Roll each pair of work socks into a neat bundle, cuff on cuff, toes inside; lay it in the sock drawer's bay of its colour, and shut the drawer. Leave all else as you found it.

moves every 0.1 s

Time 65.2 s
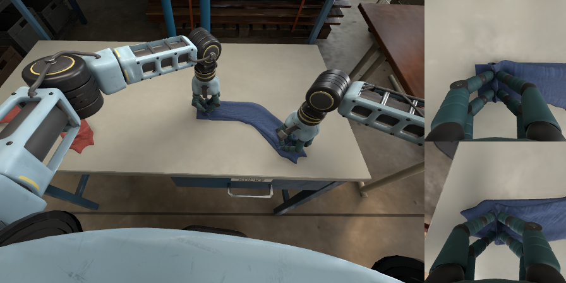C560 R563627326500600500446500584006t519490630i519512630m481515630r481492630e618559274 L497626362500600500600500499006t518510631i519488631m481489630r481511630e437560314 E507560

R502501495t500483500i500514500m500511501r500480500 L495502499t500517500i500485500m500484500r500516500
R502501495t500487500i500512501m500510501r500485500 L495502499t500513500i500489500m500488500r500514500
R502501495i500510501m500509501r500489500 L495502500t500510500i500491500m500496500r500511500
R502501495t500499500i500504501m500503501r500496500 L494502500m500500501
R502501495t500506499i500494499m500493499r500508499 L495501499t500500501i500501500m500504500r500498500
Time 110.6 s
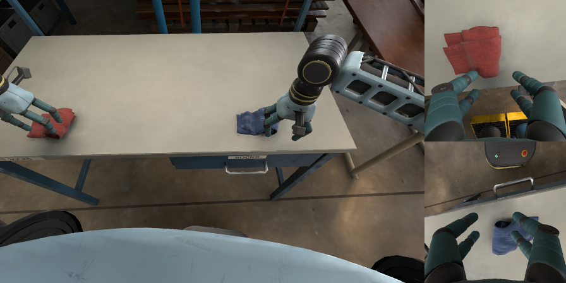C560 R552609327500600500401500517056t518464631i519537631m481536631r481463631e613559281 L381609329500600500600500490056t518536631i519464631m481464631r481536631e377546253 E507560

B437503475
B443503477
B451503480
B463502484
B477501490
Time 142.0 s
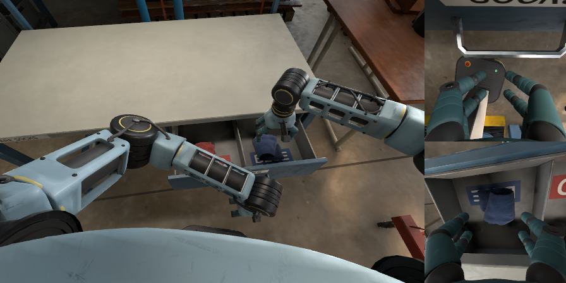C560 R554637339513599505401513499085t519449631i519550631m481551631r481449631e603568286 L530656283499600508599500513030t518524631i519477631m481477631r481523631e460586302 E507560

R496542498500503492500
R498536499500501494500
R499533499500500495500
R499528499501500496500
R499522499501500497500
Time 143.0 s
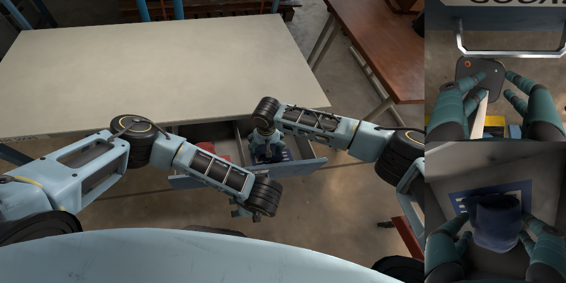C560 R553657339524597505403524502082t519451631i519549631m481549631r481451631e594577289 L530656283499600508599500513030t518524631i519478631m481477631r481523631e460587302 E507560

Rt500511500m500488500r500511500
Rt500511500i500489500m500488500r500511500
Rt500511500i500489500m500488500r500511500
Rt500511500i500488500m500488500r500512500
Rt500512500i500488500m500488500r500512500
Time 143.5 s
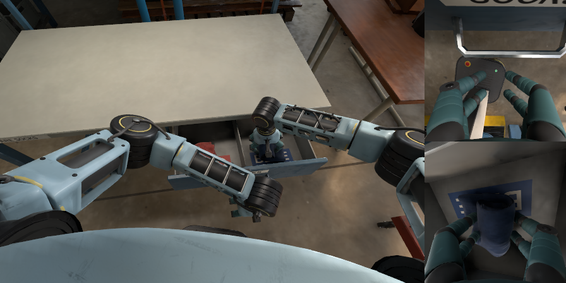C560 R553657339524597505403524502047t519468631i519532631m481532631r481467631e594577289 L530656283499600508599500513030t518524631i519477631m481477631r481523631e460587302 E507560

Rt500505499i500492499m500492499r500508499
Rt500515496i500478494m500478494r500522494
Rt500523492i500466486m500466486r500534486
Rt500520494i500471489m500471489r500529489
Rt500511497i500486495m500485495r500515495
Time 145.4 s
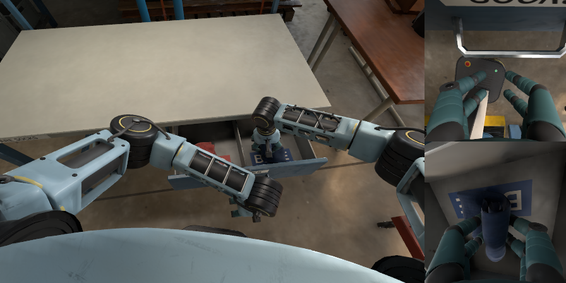C560 R553657339524597505403523502020t519482631i519519631m481518631r481481631e594577289 L530656283499600508599500513030t518524631i519477631m481477631r481523631e460587302 E507560

R502499499500498507500
R504499500500497512500m500499500
R506498500500495515500
R507498500500494518500
R508498500500494520500
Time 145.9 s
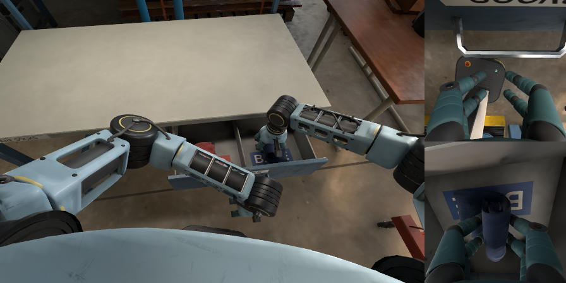C560 R555656339504600505400504496020t519482631i519519631m481519632r481481631e601576284 L530656283499600508599500513030t518524631i519478631m481477631r481523631e460587302 E507560

R508498500499494521500
R509499500499494522500
R509498501499494522500
R509499501498494521500
R508498501498494520500
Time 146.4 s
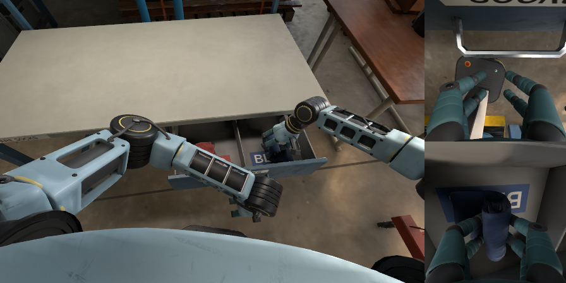C560 R558656339473596501405473488020t519482631i519519631m481519632r481481631e609577277 L530656283499600508599500513030t518524631i519478631m481477631r481523631e460587302 E507560

R507499501498495518500
R505499500499496515500
R504499500499497512500i500499500m500499499
R502499499499498508500t500495501i500504501m500504500r500495501
Rt500486501i500513501m500513500r500487501
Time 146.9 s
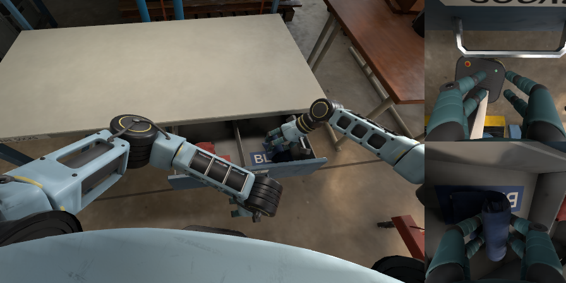C560 R560655339455589497412455484024t519480631i519521632m481521632r481480631e610579274 L530656283499600508599500513030t518524631i519477631m481477631r481523631e460587302 E507560

Rt500480500i500519500m500519500r500481500
Rt500483499m500517499r500482499
Rt500490499i500511499r500484498
Rr500488498
Rm500502500r500490499
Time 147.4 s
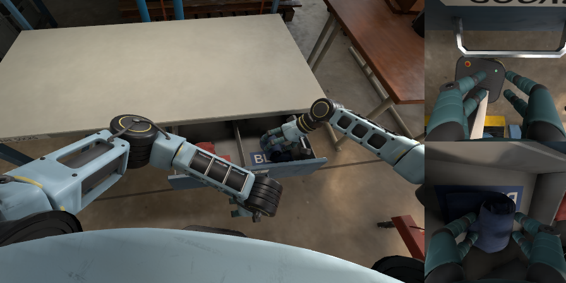C560 R560655339454589497413454484060t519462631i519538631m481539631r481460630e610579274 L530656283499600508599500513030t518524631i519478631m481477631r481523631e460587302 E507560

Rt500499500
hold
Rr500496501
hold
Rr500497501
Rr500498501
R499500500t500494500i500506500m500506500r500491500e499497503
R499493499501500496500t500491500i500509500m500509500r500487500
R498485499501500491500t500491500r500486500
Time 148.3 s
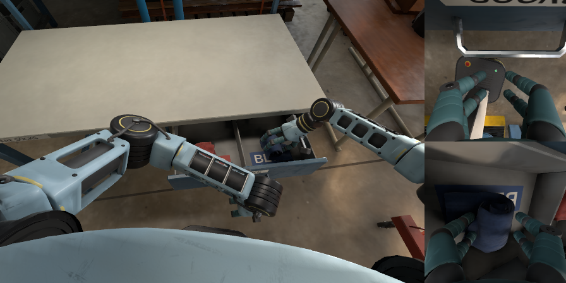C560 R560655340455589497412455484069t519457631i519543631m481543631r481456631e610578274 L530656283499600508599500513030t518524631i519477631m481477631r481523631e460587302 E507560

R497477498502501486500r500488499
R497470499502501484500t499500500i500501500m500500499r500497500
R496464499503502483500t500502500i500499500m500499500r500505500
R496459499502502484500r500508500
R495455499502502484500r500507500
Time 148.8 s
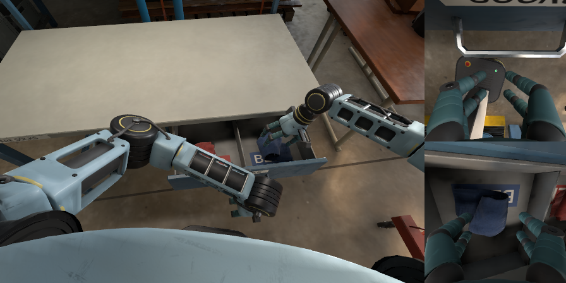C560 R560643339476597502404477484077t518454631i519547631m481546631r481450631e613571276 L530656283499600508599500513030t518524631i519477631m481477631r481523631e460587302 E507560

R495452499502502484500
R494450499502502484500
R494450499502502485500e494479515
R495464499501501490500e495482512
Re496490508
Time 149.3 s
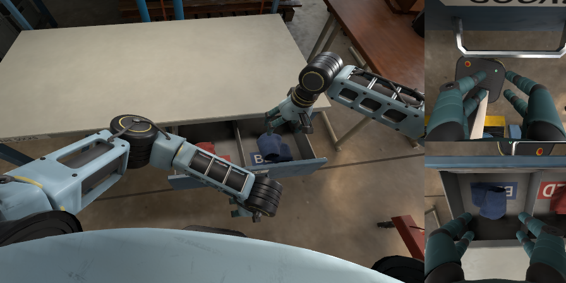C560 R558623339498600506401498487076t519454631i519546631m481546631r481453631e612562281 L530656283499600508599500513030t518524631i519478631m481477631r481523631e460587302 E507560

R498494499
hold
R499499499
hold
R498501499500500499500t500506500i500494500m500494500r500507500
R495507499499500497500t500512500i500488500m500488500r500513500
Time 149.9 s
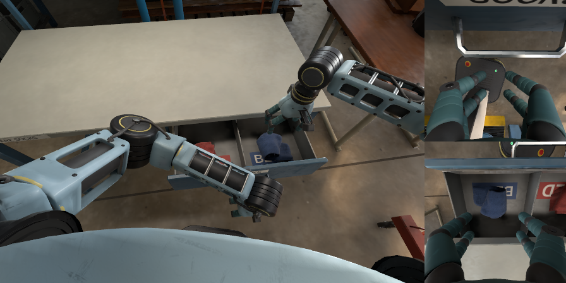C560 R558621339499600505401500487074t519455631i519546631m481546631r481454631e612561281 L530656283499600508599500513030t518524631i519478631m481477631r481523631e460586302 E507560

R492513500497500495500t500512500i500488500m500488500
R490519500496500494500t500512500i500488500m500488500r500512500
R490522499496500493500t500512500i500488500m500488500r500512500
R490523499497500493500t500501500i500498500m500498500r500502500
R491524499497500493500t500505499i500492499m500492499r500508499
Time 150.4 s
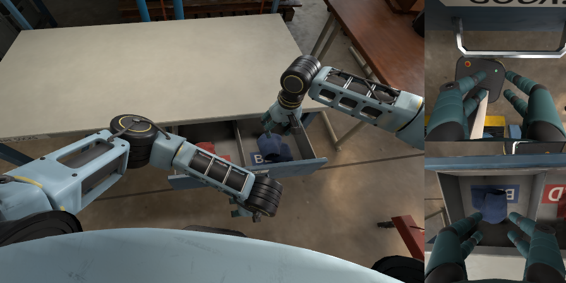C560 R555629339507600500401507486041t519472631i519530631m481530631r481471631e605564286 L530656283499600508599500513030t518524631i519477631m481477631r481523631e460586302 E507560

R491524499498500494500t500504500i500495500m500495500r500504500
R492524499498501495500t500505500
R492525499498501495500t500502500i500497500m500497500r500503500
R493526499498500496500t500507498i500487497m500487497r500513497
R494526499498500496500t500503499i500495499m500495499r500504499
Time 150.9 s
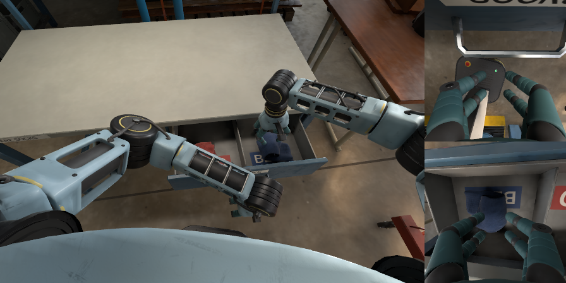C560 R552640339515599496402515487031t519476631i519523631m481523631r481476631e598569290 L530656283499600508599500513030t518524631i519478631m481477631r481523631e460586302 E507560

R495527499499500497500t500500501i500501500m500501500r500500501
R496530499m500505501
R498534499r500496501
R499534499t500499500
R499531499
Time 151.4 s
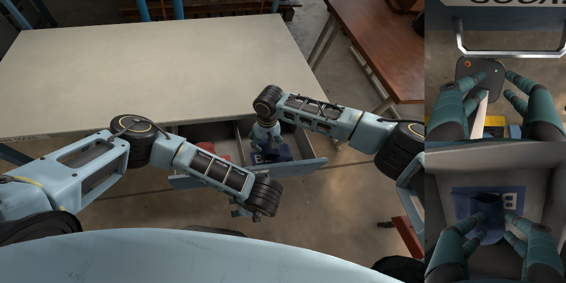C560 R551654339518598495402517487031t519476631i519524631m481523631r481477631e592575291 L530656283499600508599500513030t518524631i519477631m481477631r481523631e460586302 E507560

R499520499
R500510499
hold
Rt500505500i500496500m500496500r500504500
Rr500504501
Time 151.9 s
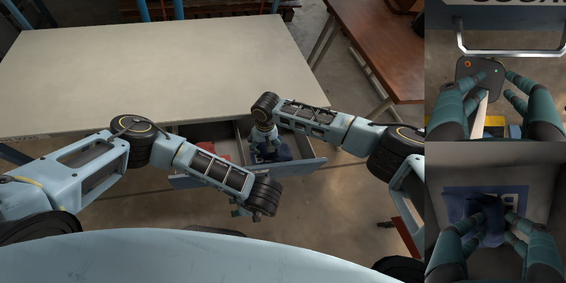C560 R551658340519598496403518487031t519476631i519524631m481523631r481475630e591577291 L530656283499600508599500513030t518524631i519477631m481477631r481523631e460587303 E507560

Ri500496500
Rt500505500i500496500m500496500
Rt500505500i500496500m500496500r500504500
Rt500503500i500496500m500496500
Rt500500499i500496500m500496500r500504500
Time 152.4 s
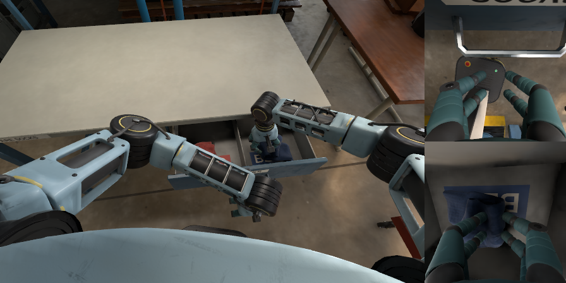C560 R551658340519598496403518487022t519480631i519518631m481517631r481477631e591577291 L530656283499600508599500513030t518524631i519477631m481477631r481523631e460587303 E507560

Ri500496500m500496500r500499500
Ri500496500m500496500
Rt500499500i500495500m500496500
Ri500495500m500496500r500499501
Rt500502500i500497499m500497499r500502500
Rt500508498i500489495m500489495r500512497
R500504499t500514496i500482491m500482491r500520494
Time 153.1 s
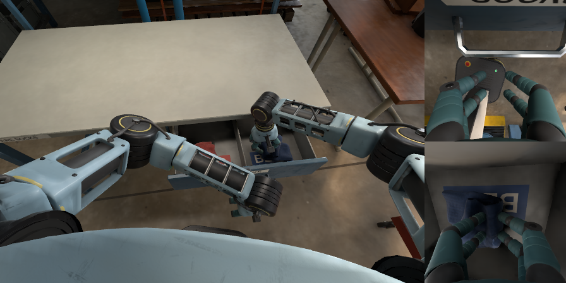C560 R551658340519598496403518487016t519478630i519511630m481511630r481476630e591577291 L530656283499600508599500513030t518524631i519477631m481477631r481523631e460587303 E507560

R500500499499500502500t500515495i500481490m500481490r500522493
R500493499499500505500t500513496i500484492r500520494e507494499
R500485499499500507500m500486493
R501477499499500510500i500484492
R501470498498500511500t500512496r500518494
